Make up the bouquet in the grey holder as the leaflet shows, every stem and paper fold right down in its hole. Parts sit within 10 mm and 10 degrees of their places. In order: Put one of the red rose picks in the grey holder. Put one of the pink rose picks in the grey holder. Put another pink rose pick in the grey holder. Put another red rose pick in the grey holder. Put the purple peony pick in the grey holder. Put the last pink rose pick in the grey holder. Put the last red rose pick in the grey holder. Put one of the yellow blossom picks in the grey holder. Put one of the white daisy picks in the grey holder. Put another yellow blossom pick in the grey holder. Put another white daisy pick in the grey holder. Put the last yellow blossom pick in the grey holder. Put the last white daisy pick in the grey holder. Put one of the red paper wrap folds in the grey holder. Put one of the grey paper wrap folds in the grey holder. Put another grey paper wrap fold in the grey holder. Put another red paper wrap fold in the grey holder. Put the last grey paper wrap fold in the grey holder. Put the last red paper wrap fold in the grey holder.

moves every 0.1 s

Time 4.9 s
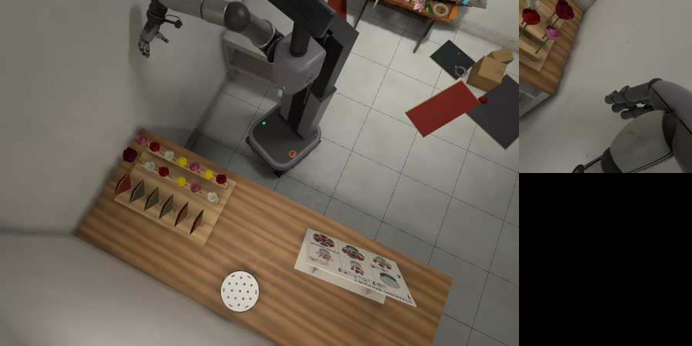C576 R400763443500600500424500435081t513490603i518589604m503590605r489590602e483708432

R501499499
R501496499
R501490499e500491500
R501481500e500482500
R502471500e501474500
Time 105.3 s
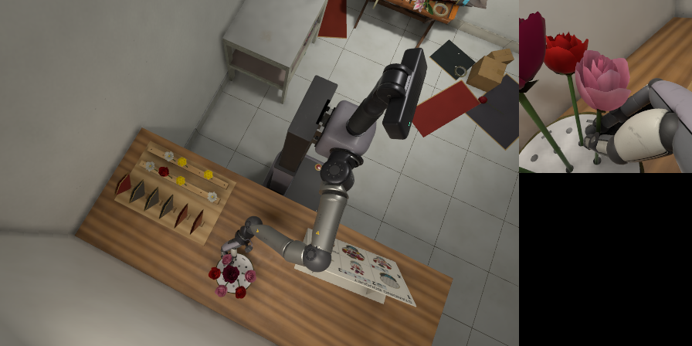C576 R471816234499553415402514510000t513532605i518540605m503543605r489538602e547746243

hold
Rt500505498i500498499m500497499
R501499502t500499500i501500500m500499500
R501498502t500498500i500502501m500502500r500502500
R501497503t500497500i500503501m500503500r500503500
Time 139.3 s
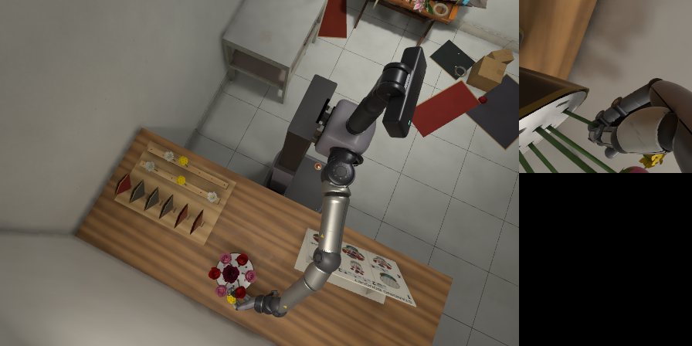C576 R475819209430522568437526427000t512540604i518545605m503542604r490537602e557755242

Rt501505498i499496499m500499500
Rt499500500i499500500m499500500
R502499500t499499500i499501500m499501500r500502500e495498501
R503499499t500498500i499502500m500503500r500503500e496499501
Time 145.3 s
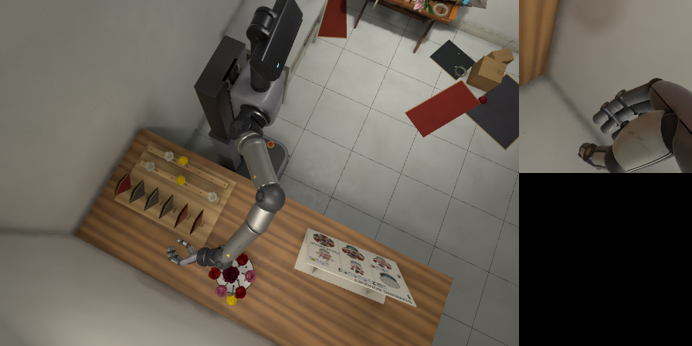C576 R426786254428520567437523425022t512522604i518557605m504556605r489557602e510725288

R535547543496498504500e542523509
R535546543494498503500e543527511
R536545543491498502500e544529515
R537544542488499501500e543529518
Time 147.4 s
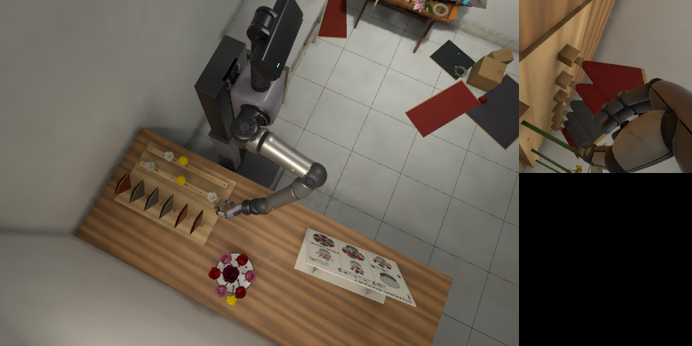C576 R460828296427540554438494422022t512522604i518557605m504556605r489557602e548752311

R479517519499500500500
R476514520
R477511518
R481508515
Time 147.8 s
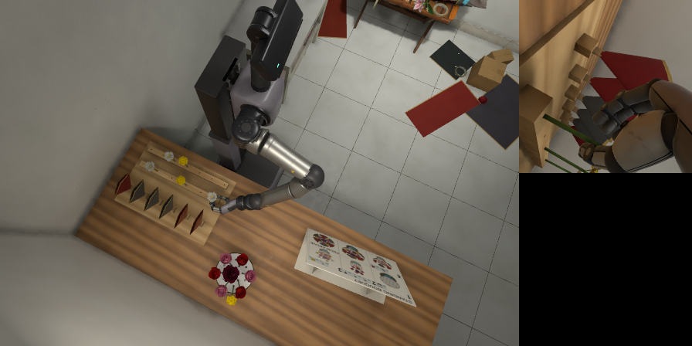C576 R453833301426541554438493422022t512522604i518557605m504556605r489557602e548761312

R486505512
R491503508
hold
hold
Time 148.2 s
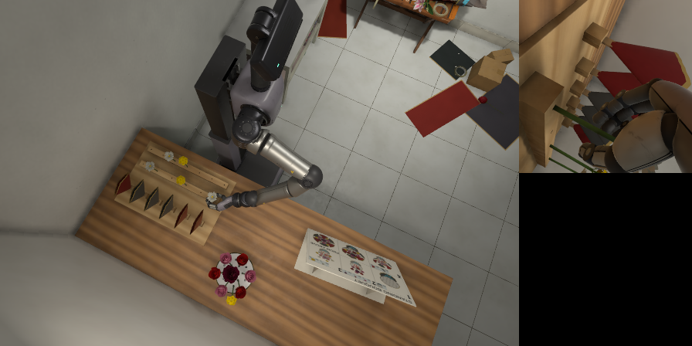C576 R449835304427541554438493422022t512522604i518557605m504556605r489557602e548765313

hold
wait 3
R502499500t500505500i500496500m500496500r500496500
R502499499
Rm500496500r500496500
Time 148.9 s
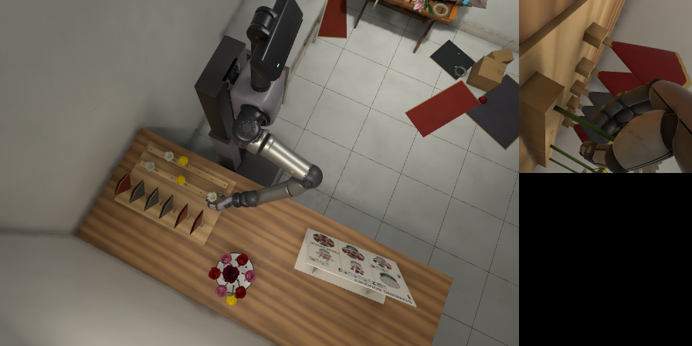C576 R450835304427541554438493422016t512525604i518554605m504554605r489554602e548765313

Rt500504500i500496500m500496500r500496500
Rt500504500i500496500m500496500r500496500
R501499501i500496500m500496500r500496500
Rt500504500i500496500m500496500r500495500
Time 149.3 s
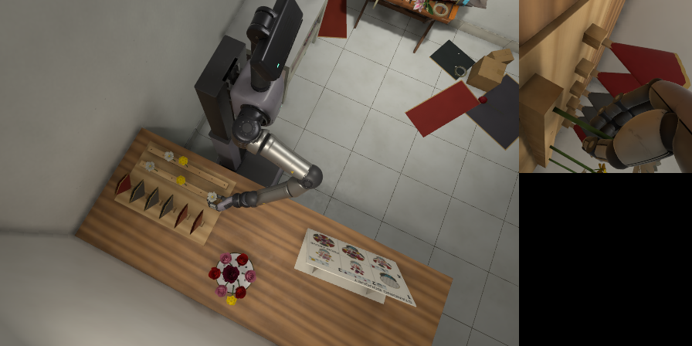C576 R450835303427541554438493422007t512530604i518550605m504549605r489550602e548765313

Rt500504500i500496500m500496500r500495500
R500495501t500504500i500496500m500496500r500495500
R500490501t500504500i500496500m500496500r501495500
R500483501t500504500i500495500m500496500
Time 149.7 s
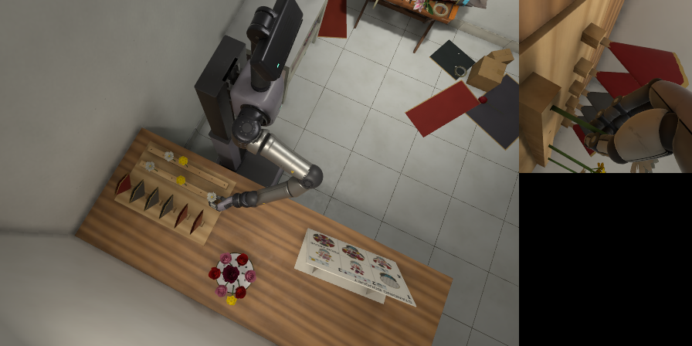C576 R450834303427541554438493422000t512534604i518546605m504545605r489544602e548764313

R500479501t500502499i500499500m499500500r500496500
R500475501t501508497i500497498m500499499
R500475501t502514494i499494496m500498498
R500479501t502515493i499493496
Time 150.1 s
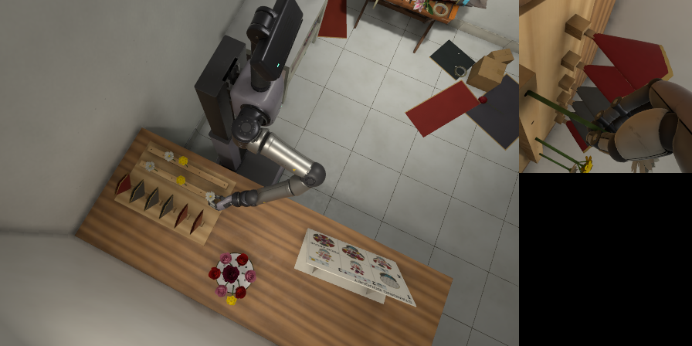C576 R450827303427541554438493422000t512537603i518544605m503543604r489540602e549759314

R500484501t502511496i499493498
R500490501t501505498i500496499m500499500
Rt501502499i500497499
Rr500499500
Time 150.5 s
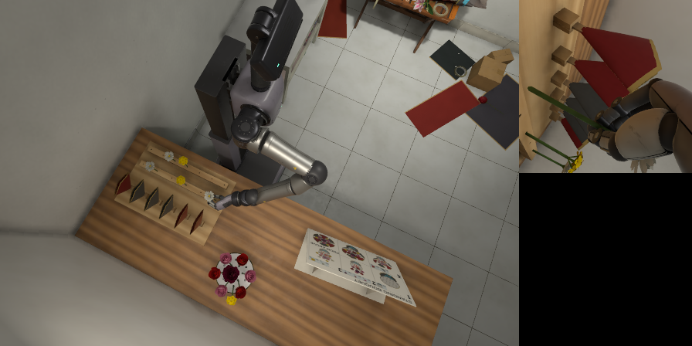C576 R450823303427541554438493422000t512538603i518544605m503543605r489540602e550756314

hold
Rt501505499i500496499r500502500
hold
R500497501
